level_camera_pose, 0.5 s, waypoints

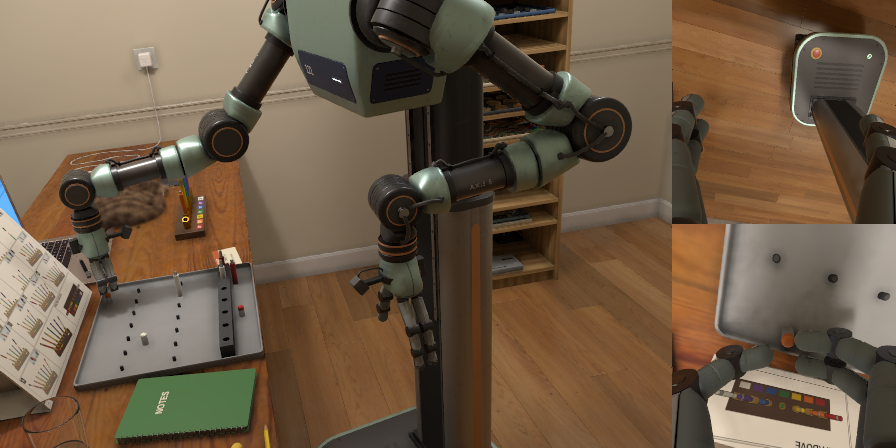R -567 639 1216, 1 100 0, 51 0 -86, 16, tips 0 -17 130, 12 16 130, -12 16 131. L 55 588 873, 0 100 0, -38 0 92, 126, tips 0 75 145, 12 -74 147, -12 -74 147. Base. Camera 1429, -4 40 92, 100 9 0
R358660554501600500551500414016t500500500i500500500m500500500 L514647468500600500462500592126t500500500i500500500m500500500 B500500500

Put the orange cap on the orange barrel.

R358666554500600500551500414016t500500499
